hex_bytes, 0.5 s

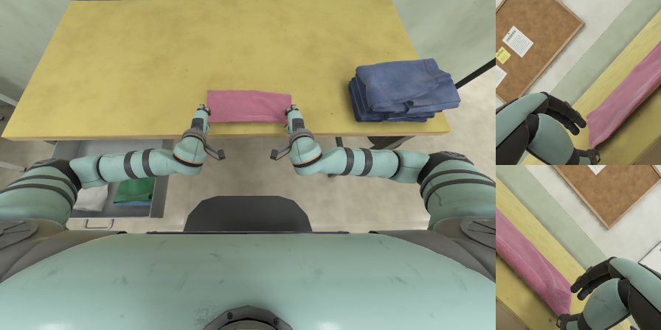R 137 490 326, -1 84 54, 1 -54 84, 30, tips 13 18 104, 18 61 105, 3 61 105. L -137 489 326, 0 84 54, -1 54 -84, 31, tips 13 -17 104, 18 -61 105, 3 -61 105. Base. Head 0 63. Camera 1322, 0 95 32, 100 0 0

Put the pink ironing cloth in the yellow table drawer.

80085C67A8008008009EF8008008008008008008008008007FC7A167B8008008009ED800800800800800800800800800800800800800800
